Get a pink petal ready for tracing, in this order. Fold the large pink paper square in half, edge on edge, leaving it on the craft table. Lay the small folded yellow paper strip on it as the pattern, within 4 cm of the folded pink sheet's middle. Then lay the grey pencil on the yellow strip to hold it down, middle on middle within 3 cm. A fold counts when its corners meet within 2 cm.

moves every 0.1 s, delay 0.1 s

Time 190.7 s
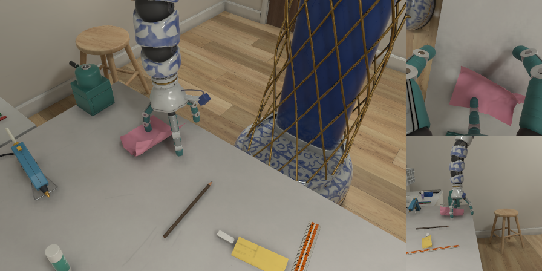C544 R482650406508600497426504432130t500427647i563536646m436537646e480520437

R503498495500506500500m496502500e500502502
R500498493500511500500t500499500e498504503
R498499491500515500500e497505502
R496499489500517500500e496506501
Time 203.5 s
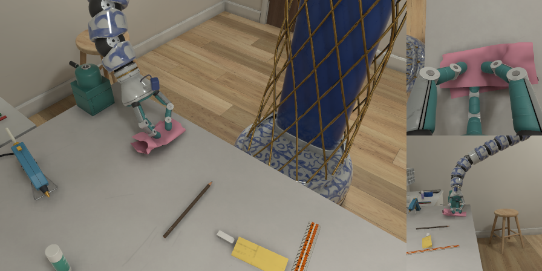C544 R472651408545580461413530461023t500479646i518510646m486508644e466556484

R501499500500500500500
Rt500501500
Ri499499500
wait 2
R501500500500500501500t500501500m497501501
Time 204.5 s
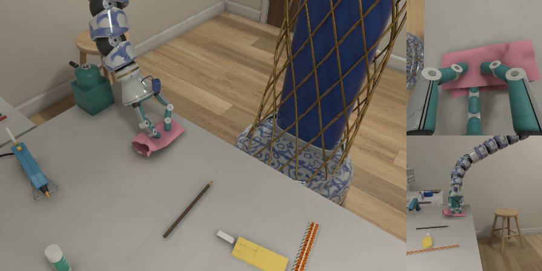C544 R472651408543583464412528461022t500480646i517510646m485508644e466554483

R503500496513499505500
R503500496512499505500m495503503
R502500498509500504500m495503503
Rm494504503
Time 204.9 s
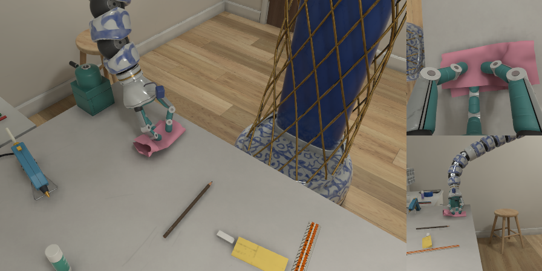C544 R472651408538589476411529464023t500479646i518510646m485508645e466550476

Rm494504503
Rm493504503
Rm493504503
Rm492505503
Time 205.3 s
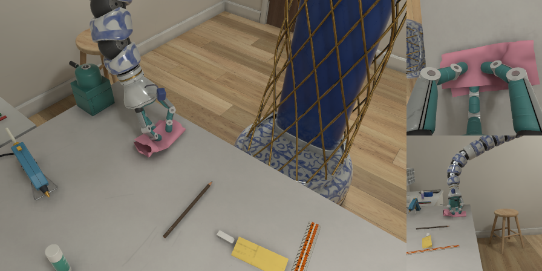C544 R472651408537590478411528465024t500479646i518510646m485509646e467548473

R503499499497500501500t500489500i510506500m481511502
R506498498491500503500m478513502
R508497498489500506500m477514502
R508499499490500510500m480513502
R508501499493500512500m481512503
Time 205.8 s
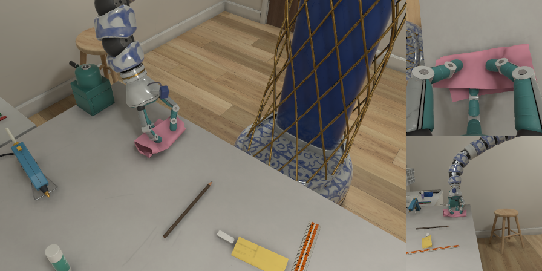C544 R474650407534590472410523464043t500470646i526515646m476513645e466546476

R508503500496500510500e499479493
R506504500498500508500m489507503e499479486
Rt500501500i499500500m497502502
Rm499500502
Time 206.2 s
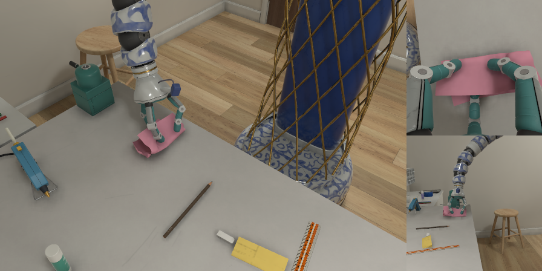C544 R475650406523592467408510462049t500469646i528516646m471518644e466538475

hold
R502502499499500500500i499499500
Rm496501503
hold
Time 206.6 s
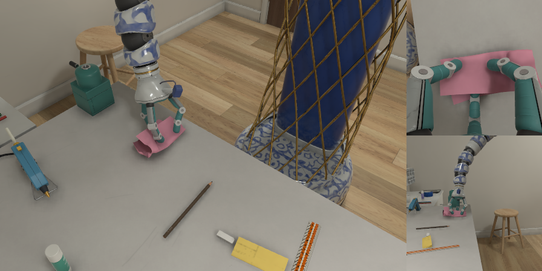C544 R475651406521592467408508462044t500469646i527516646m476515644e466536473

Rt500501500
R504502498499500501500m496501502e500497494
R504502498499500503500e501489485
R504503499499501505500i499499500e504482478
R503503500499501507500e507483474
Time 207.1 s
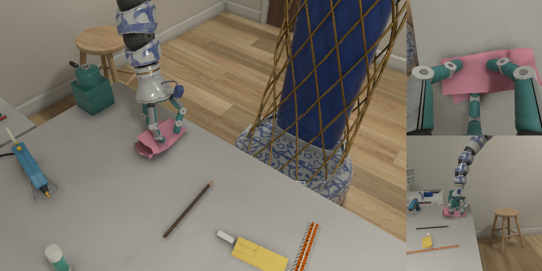C544 R476651406520592467408507462043t500470646i527515646m476515644e466534471

R503503501499501507500e510482475
R501502499498501507500t500501500e510487476
R500503502498501507500
Rm494501503e507494486
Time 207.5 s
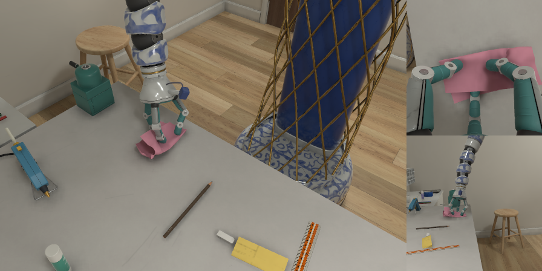C544 R476652406512593465407498463041t500471646i526515646m478514643e470527462

Ri499500500
R500502501m494503503
Rt500501500
hold
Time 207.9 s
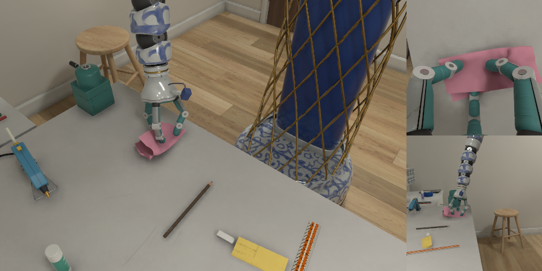C544 R475652406509593464407495464038t500471646i525515646m480512643e471526460

Rm493503503
Ri499499500
hold
R501501500499500500500
R500501501497500501500t500501500e499503502
R500502502e499503504
